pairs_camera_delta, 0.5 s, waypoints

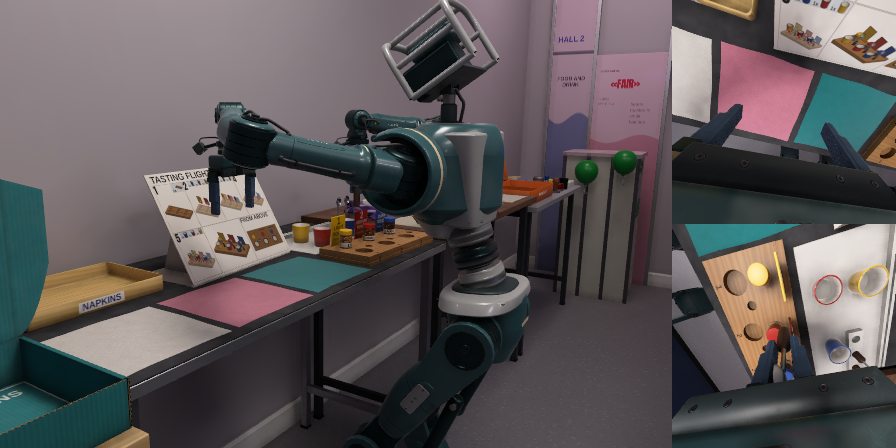R 64 -106 1773, 0 98 19, -82 -11 56, 19. L -241 -43 1366, 0 98 19, 51 -16 84, 110. Base. Camera 1263, 0 -98 -19

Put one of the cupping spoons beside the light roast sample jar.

R: position x=+29 y=+17 z=-63 rotation rx=-0.2 ry=-1.1 rz=-0.1 grip=-5 | L: position x=+0 y=+0 z=+0 | base forward=+0 left=+0 turn_left=+0.0
